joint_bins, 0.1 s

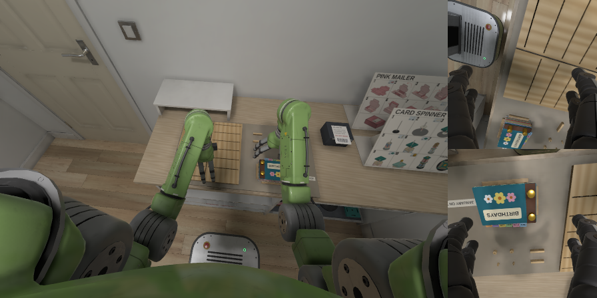R joints -5 -10 53 74 107 163 24, 481 -163 171, 0 0 -100, 5 100 0, 126, tips 18 -74 146, 18 74 146, -18 74 146, -18 -74 146. L joints -14 -35 80 67 57 -144 -93, 415 111 167, 0 0 -100, 97 26 0, 126, tips 18 74 147, 18 -75 147, -18 -74 147, -18 74 147. Torso joints 768. Base. Camera 100 7 819, 51 5 -86, 10 -99 0

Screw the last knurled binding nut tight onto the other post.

done
